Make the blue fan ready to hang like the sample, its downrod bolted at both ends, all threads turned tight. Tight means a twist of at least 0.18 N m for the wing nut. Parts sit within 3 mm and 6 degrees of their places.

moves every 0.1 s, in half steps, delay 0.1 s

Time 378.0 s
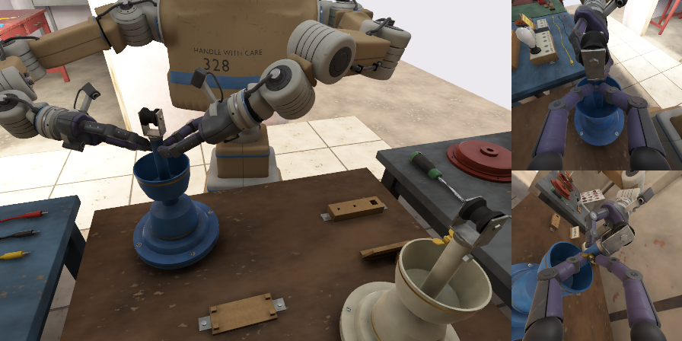C538 R450568357598514484498430429013t500476647i500505644e358555423 L461569357414549513515500599005t500510645i500489647e558537392

hold
hold
Rt500508501i500498498
Rt500506502i500496496
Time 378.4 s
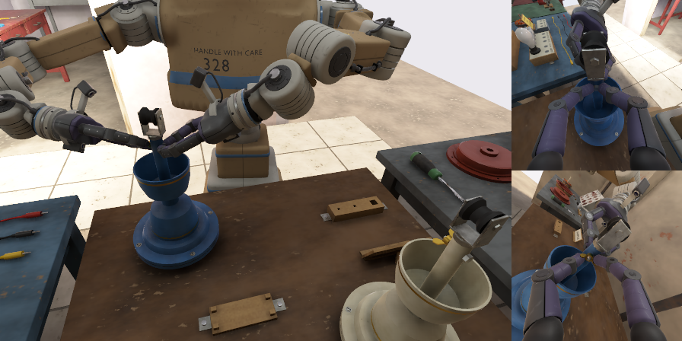C538 R450568357598514485498435424013t500473645i500503643e358555423 L461569357414549513515500599005t500510646i500489647e558537392

Ri500495495
Ri500492493
Ri500489493
Ri500487493
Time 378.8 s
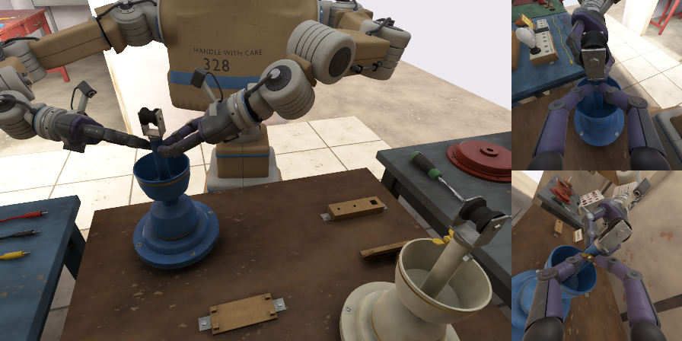C538 R450568357598515485498435424012t500475648i500503642e358555422 L461569357414549513515500599005t500510645i500489647e558537392

Ri500486494
hold
R501502502
R501502502502502499500
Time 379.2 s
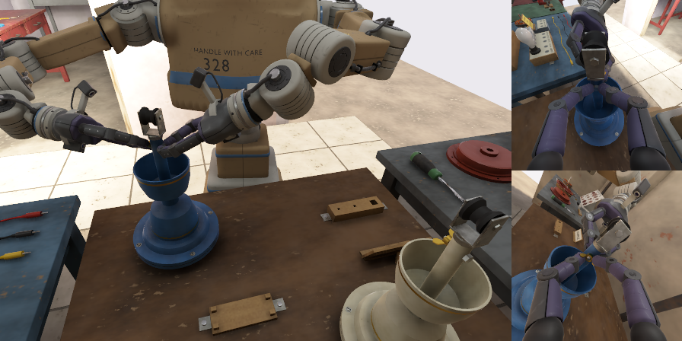C538 R450568357598515485498435424010t500474648i500500641e359555422 L461569357414549513515500599005t500510645i500489647e558537392

hold
hold
R504504502511500498500i500501501
R504504500519498497500i500502501
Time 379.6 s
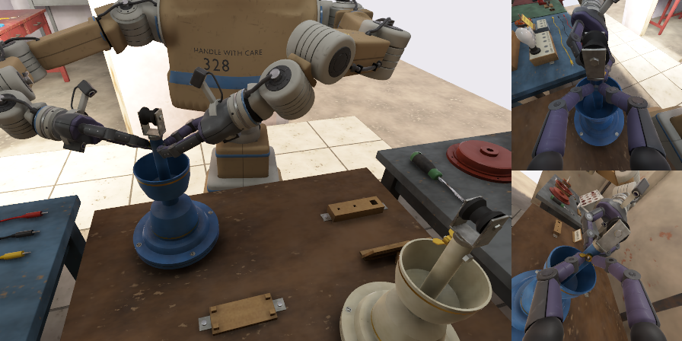C538 R450568357598514485497436423010t500474648i500500641e358555423 L461569357414549513515500599005t500510645i500489647e558537392

R504504500521498499500i500502501
R503502501518498498500i500499500
R503502501519498497500i500496499
R503502501526498496500i500493497
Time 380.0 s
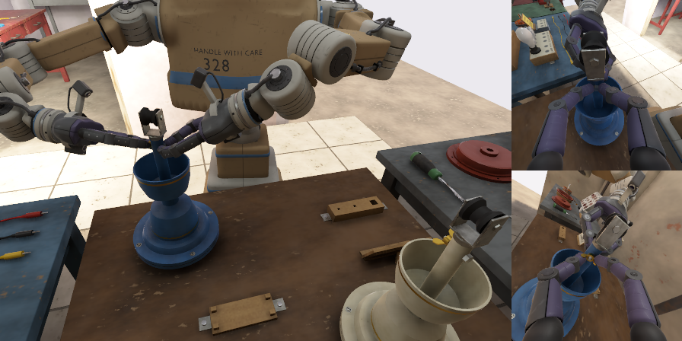C538 R451568357598515488498447415012t500475648i500504643e360555421 L461569357414549513515500599005t500510645i500489647e558537392

R503502501528498496500
R504502500531498497500
R504504500533496496500
R504504502533496496500i500497499
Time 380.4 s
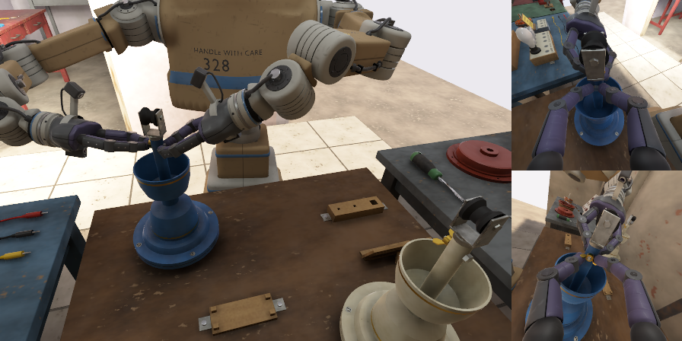C538 R451569356599514492498463407013t500474648i500503643e361556419 L461569357414549513515500599005t500510645i500489647e558537392

R502500503521498496500t500505499
Ri501495498
R504496502i501495497
Ri501495497
R502496503500498500500t500503499i501496498
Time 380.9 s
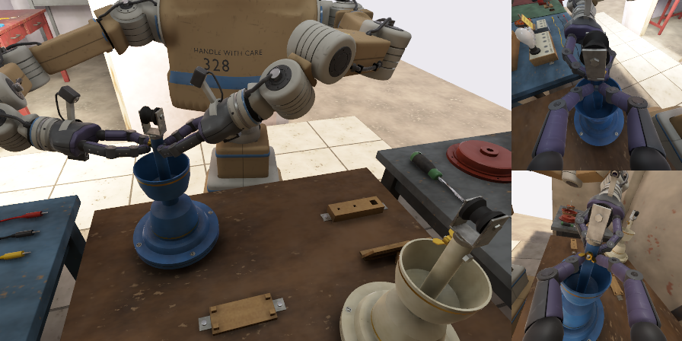C538 R451570356599513496499477403015t500474648i500505643e363557417 L461569357414549513515500599004t500510645i500489647e558537392

R502496503494498502500t500501500i500499500
R503496505489500502500t500499500i500501500
R503496508483500503500t500496500i500503500
R501496509479500504500t500494499i500505500
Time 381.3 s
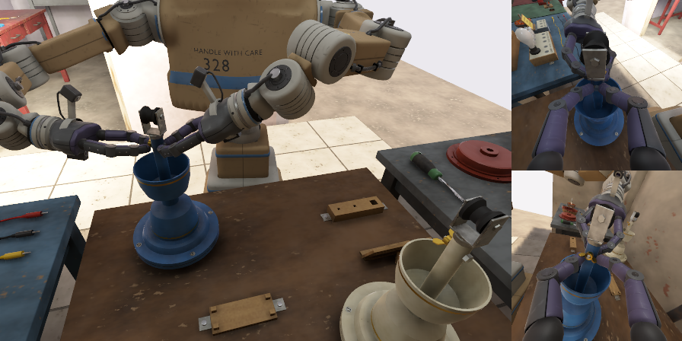C538 R451569356599514496500473404016t500474648i500506644e363556417 L461569357414549513515500599004t500510645i500489647e558537392

R502498511476500503500t500487499i500522502
R501500509474500504500t500489498i500525502
R501502509473500505500t500498499i500517502
R501504509473500505500t500506499
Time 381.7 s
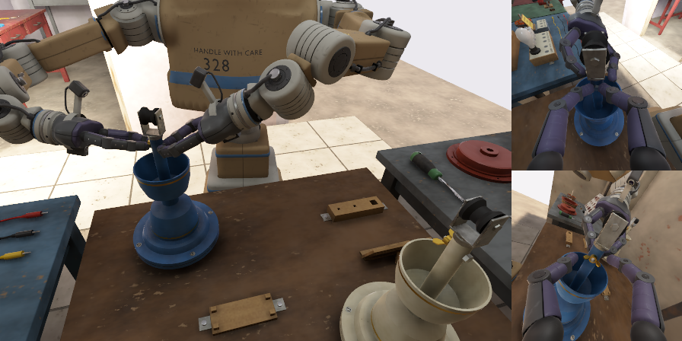C538 R451569358598516493501455411049t500462647i500527646e361555419 L461569357414549513515500599004t500510646i500489646e558537392

R500504507485500502500
R502504506t500505500
R499502506
R495502503
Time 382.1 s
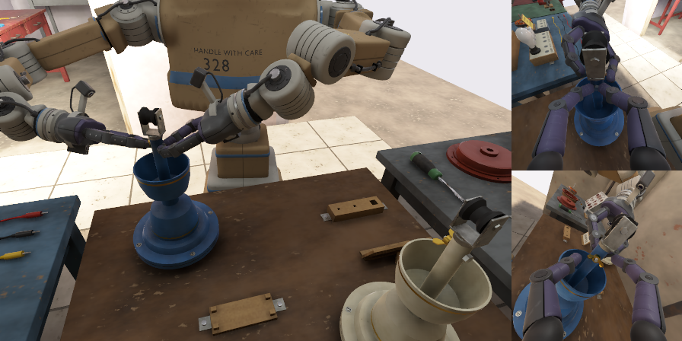C538 R451570359598517491502446416045t500469646i500530646e360555421 L461569357414549513515500599004t500510646i500489646e558537392

R489500505
R484500505
R480500506
R478502507
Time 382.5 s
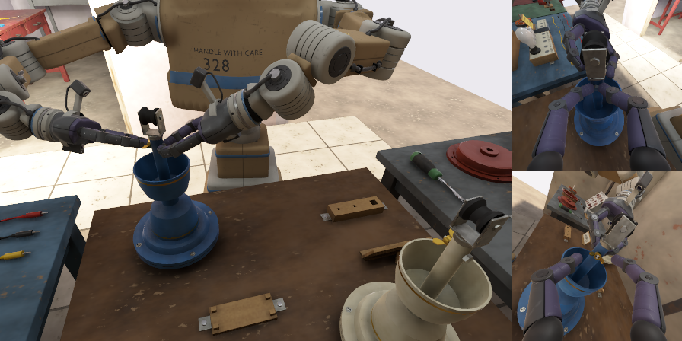C538 R449569360598517491502446416044t500470646i500530646e359555422 L461569357414549513515500599004t500510646i500489646e558537392

R480502506
R486502504
hold
R499502503
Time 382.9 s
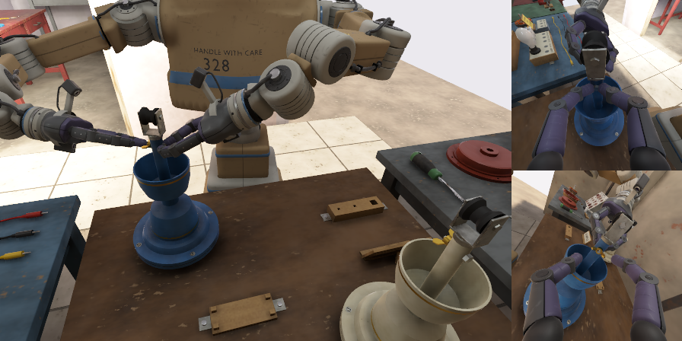C538 R444570360598517491502446416044t500470646i500530646e357554424 L461569357414549513515500599004t500510646i500489646e558537392

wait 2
Rt500512500i500489500
Rt500513500
Rt500513499i500488500
Rt500506500i500495500
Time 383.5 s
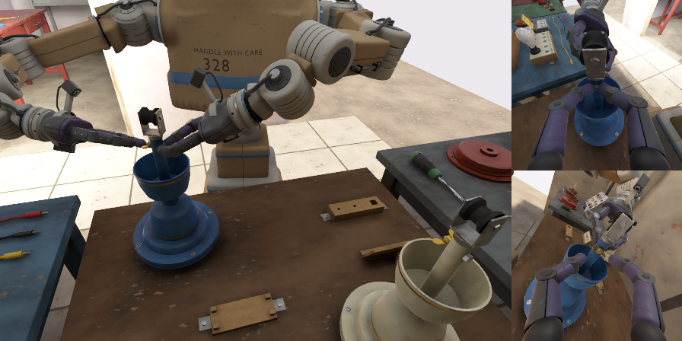C538 R444570360598517491502446416028t500478646i500523647e357554424 L461569357414549513515500599004t500510646i500489646e558537392

Rt500503500i500495500
Rt500501500i500498500
Rt500506498i500491497
Rt500503499i500496499
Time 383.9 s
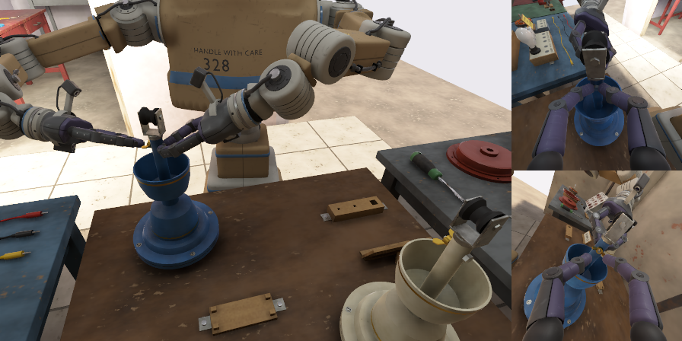C538 R444570360598517491502446416015t500485646i500516646e357554424 L461569357414549513515500599004t500510646i500489646e558537392

Rt500507497i500490496
Rt500497501i500502502
hold
hold
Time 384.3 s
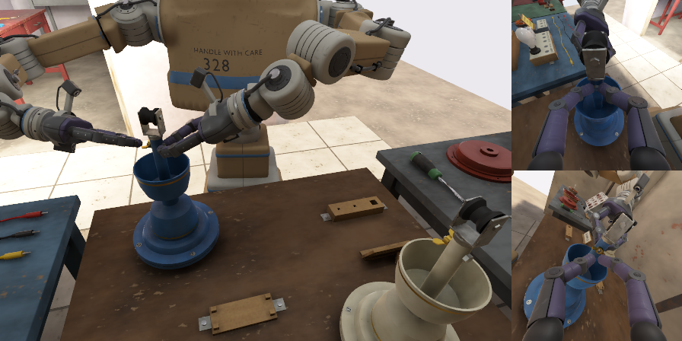C538 R444570360598517491502446416006t500488645i500511645e357554424 L461569357414549513515500599004t500510646i500489646e558537392

hold
Ri500501500
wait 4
Rt500492500i500490498
hold
Rt500491500
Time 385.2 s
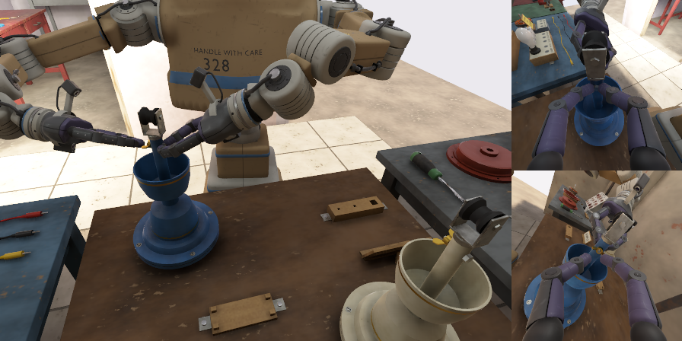C538 R444570360598517491502446416012t500481646i500510646e357554424 L461569357414549513515500599004t500510646i500489646e558537392

hold
hold
hold
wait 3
R511492498453510504500e487492520
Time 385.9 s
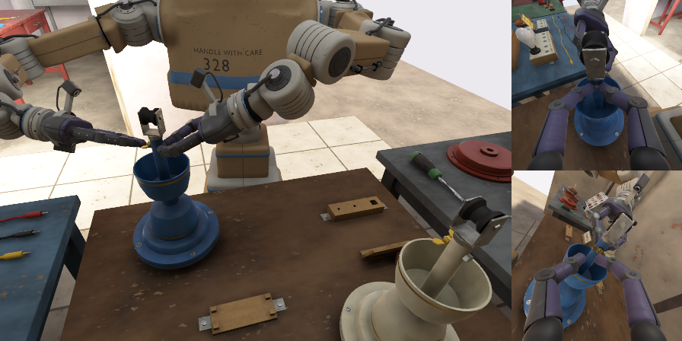C538 R444570360598517491502446416013t500475646i500504645e357554424 L461569357414549513515500599004t500510646i500489646e558537392

R520486494414516507500
R523488495435512506500
R521496496
R519500497503500498500 Li500519491
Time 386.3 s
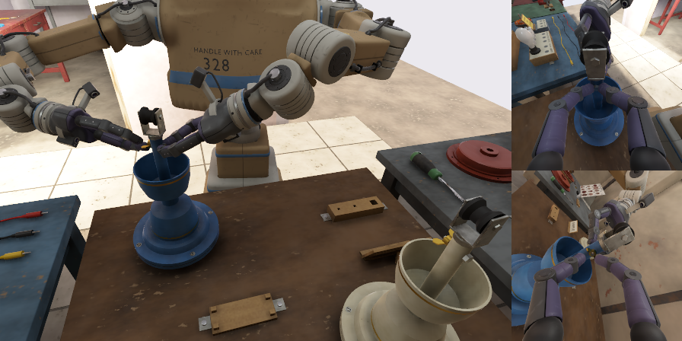C538 R447568359596515478499418443013t500475646i500504645e355553428 L461569357414549513515500599004t500510646i500489646e558537392

R515502498517500494500
R508504497535500492500
R505504497547500492500
R503502498533500496500
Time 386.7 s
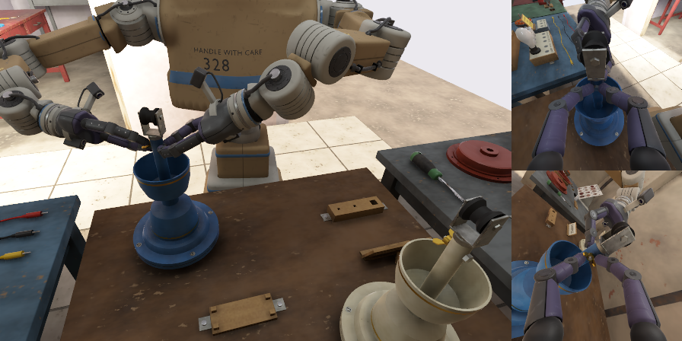C538 R450568358597514479496426433013t500475646i500504644e357555426 L461569357414549513515500599004t500510646i500489646e558537392

Ri500501500
Ri500502500
hold
Rt500509500i500497497
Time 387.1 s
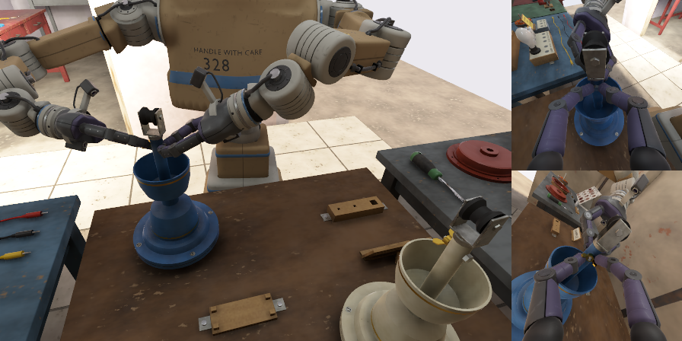C538 R450568357597515482495437423014t500475646i500505644e358555424 L461569357414549513515500599004t500510646i500489646e558537392

hold
Rt500509500i500496498
Rt500511499i500495498
Rt500513497i500493497
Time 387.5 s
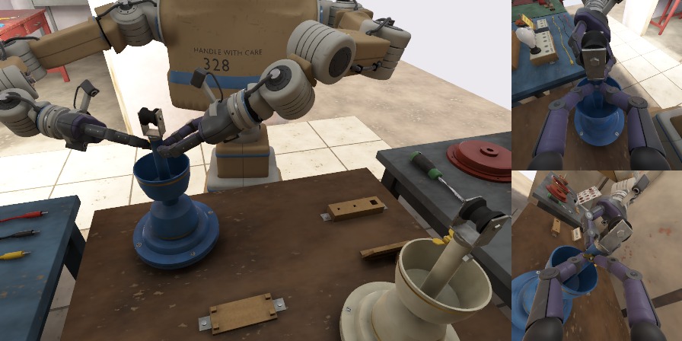C538 R450568357597515482495437423008t500479647i500503643e358555424 L461569357414549513515500599005t500510646i500489647e558537392

Rt500516495i500490496
Rt500517494i500488495
Rt500516493i500486493
Ri500485492
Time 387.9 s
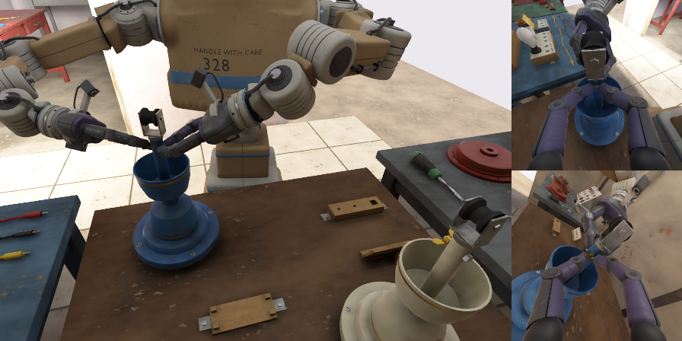C538 R450568357597515482495437423006t500481648i500503643e357555424 L461569357414549513515500599005t500510646i500489647e558537392

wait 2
R503500501511500498500t500503499i500498499
R504500500521500496500i500496498
R503500498527498495500i500495496
R503502498533496496500t500504498i500494495
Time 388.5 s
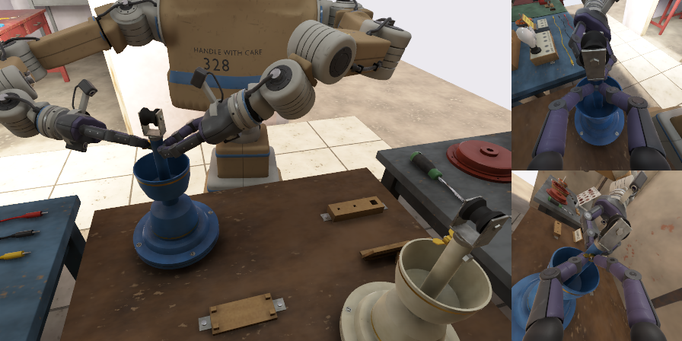C538 R450568357597515483494442418007t500479648i500502643e358555424 L461569357414549513515500599005t500510646i500489646e558537392

R503502498533496496500i500493495
R503502501532498494500i500492496
R503504501532498494500
R503504501532496494500
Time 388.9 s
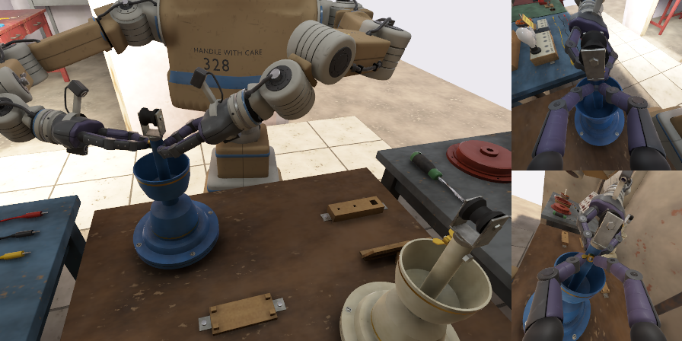C538 R451569357598515488495462408009t500476648i500502641e360556421 L461569357414549513515500599005t500510645i500489647e558537392

R503502501521498496500i500494497
hold
R502500503503500501500
Ri500495498
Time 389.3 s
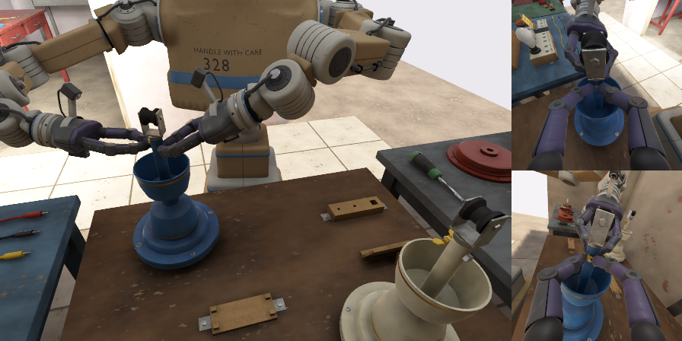C538 R451569357599513492495477403008t500476647i500501640e361557419 L461569357414549513515500599005t500510646i500489647e558537392

Rt500505499
R501502502503500498500
R501502502517500497500t500504499i499495498
R503504501529500494500i499495498
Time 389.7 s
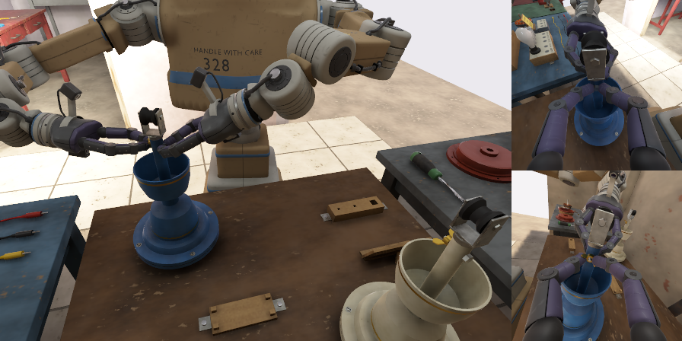C538 R451569357599513492495478403008t500476648i500500640e362557419 L461569357414549513515500599005t500510646i500489647e558537392

R503504501535500492500i499495498
R501504502533502493500i499495498
R502504503521502496500i499496498
hold
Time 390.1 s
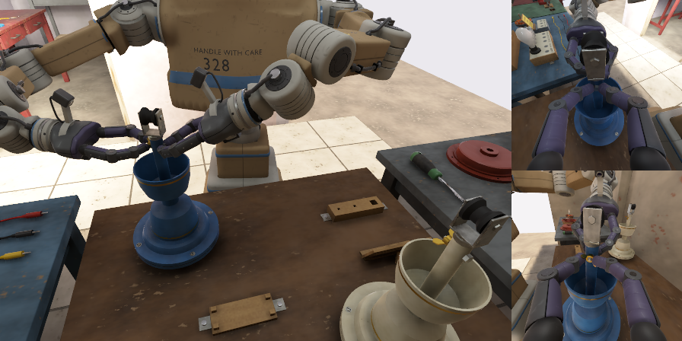C538 R451570356599510495494501400009t500475648i500500640e363559418 L461569357414549513515500599005t500510646i500489647e558537392

hold
R501502502514502496500
R501504502526502493500e501504502
R502504503518502495500
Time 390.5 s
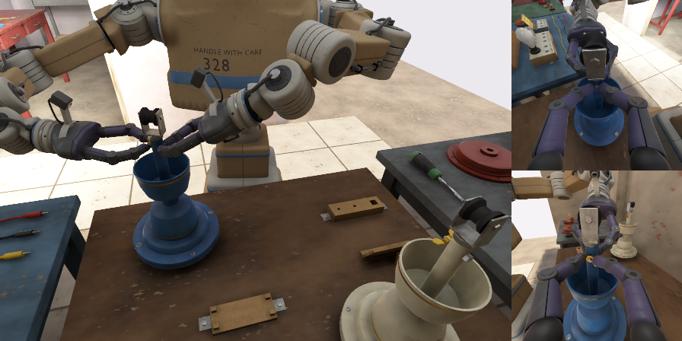C538 R451570356599509494494508401009t500475648i500501640e363560418 L461569357414549513515500599005t500510646i500489647e558537392

hold
hold
R501500502503500501500t500504499
hold
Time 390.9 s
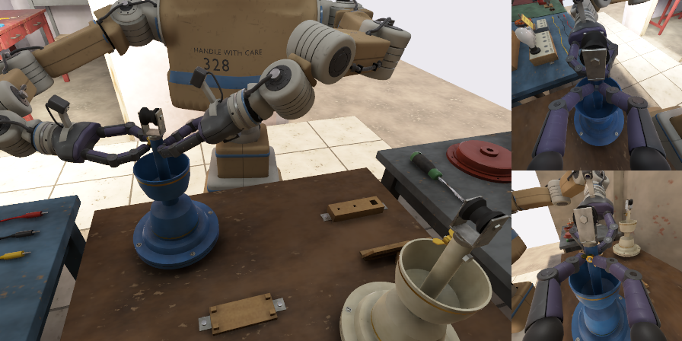C538 R451570357600507494493515401009t500475648i500501641e363560419 L461569357414549513515500599005t500510646i500489647e558537392

hold
R504502502512502497500
R502504503522502493500
R502502503516502495500
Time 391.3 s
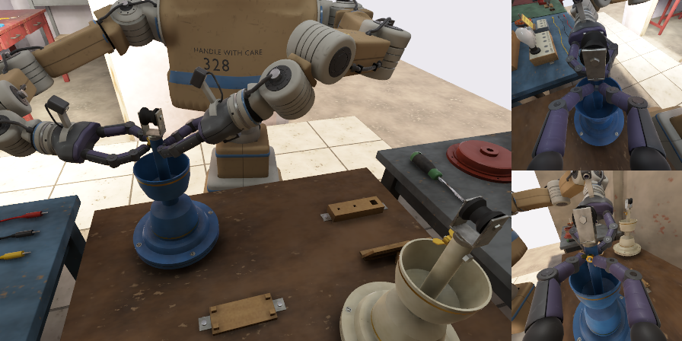C538 R451570357600507494493519402009t500475648i500501641e363560419 L461569357414549513515500599005t500510646i500489647e558537392

hold
R501502502503500501500
hold
hold
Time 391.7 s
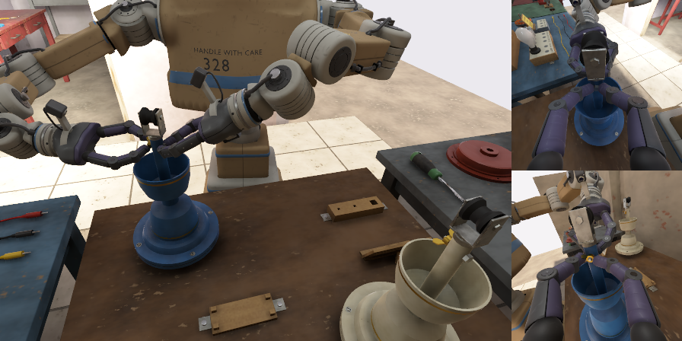C538 R451570357600506494493525404010t500475648i500502641e363561419 L461569357414549513515500599005t500510646i500489647e558537392

R502502503512502497500i500494497
R502502503520502494500
R502502503
R502502503506500498500
